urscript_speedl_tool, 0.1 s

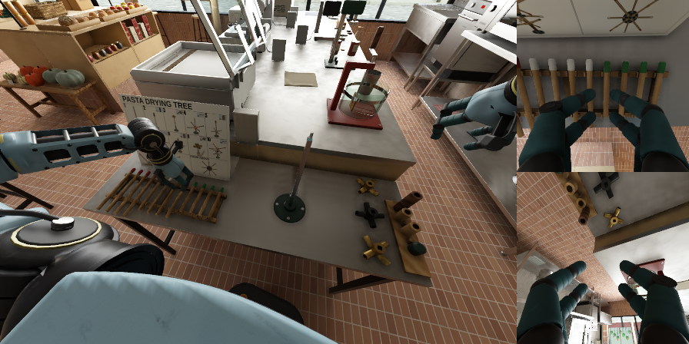R 442 243 307, 27 88 39, -82 0 58, 44, tips 19 -30 131, 19 30 131, -19 30 131, -19 -30 131. L -272 493 347, 2 100 5, 97 0 -23, 18, tips 19 16 131, 19 -17 130, -19 -17 130, -19 17 130. Base. Camera 1373, 0 78 63, 100 0 0

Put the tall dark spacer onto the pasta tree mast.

speedl(in_tool([0.060, -0.091, 0.209, 0.08, -0.36, 0.17]), a=5) # right
rq_move(152) # right
set_thumb([0.000, 0.000, 0.000]) # right
set_index([0.000, 0.000, 0.000]) # right
set_middle([0.000, 0.000, 0.000]) # right
set_ring([0.000, 0.000, 0.000]) # right
speedl(in_tool([-0.009, 0.011, 0.086, 0.00, 0.00, 0.00]), a=5) # left
rq_move(219) # left
set_thumb([0.000, 0.051, 0.029]) # left
set_index([0.000, -0.081, 0.036]) # left
set_middle([0.000, -0.081, 0.036]) # left
set_ring([0.000, 0.081, 0.036]) # left
set_base([0.000, 0.000, 0.00])
